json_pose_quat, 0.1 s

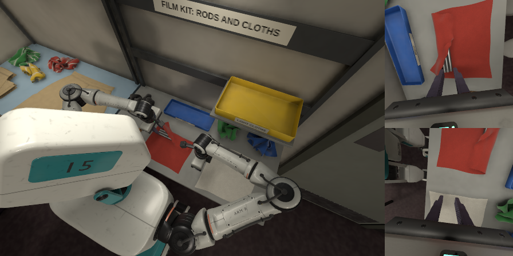R 338 -176 112, -1 0 -100, 100 -1 -1, 37. L 432 132 98, 17 -1 -98, -98 2 -17, 30. Base. Camera 77 -259 973, 44 22 -87, 43 -90 -1
{"right": {"position": [0.338, -0.176, 0.112], "rotation": [0.001, -0.712, -0.702, 0.004], "gripper": 0.037}, "left": {"position": [0.432, 0.132, 0.098], "rotation": [0.060, -0.698, 0.711, -0.064], "gripper": 0.030}, "base": [0.000, 0.000, 0.000]}

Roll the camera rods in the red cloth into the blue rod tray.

{"left": {"position": [0.459, 0.138, 0.089], "rotation": [0.046, -0.699, 0.712, -0.048]}}
